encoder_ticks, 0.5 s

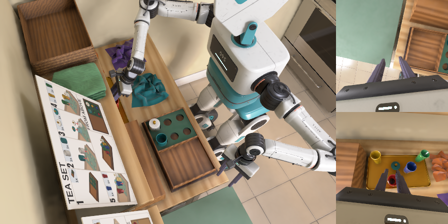R joints 97 30 -108 93 -120 67 -97, 630 -159 116, 56 -9 -82, -17 -99 0, 28. L joints 94 103 -84 139 -96 88 -125, 314 412 159, 24 9 -97, 34 -94 0, 50. Torso joints 287. Base. Camera 674 583 1230, -22 -44 -87, -92 40 3
3155,2391,821,3106,682,2811,940,28,3119,3222,1087,3625,960,3053,628,50,287,0,0,2048

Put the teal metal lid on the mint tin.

3095,2363,810,2961,674,2736,886,28,3119,3222,1087,3625,960,3053,628,50,287,0,0,2048
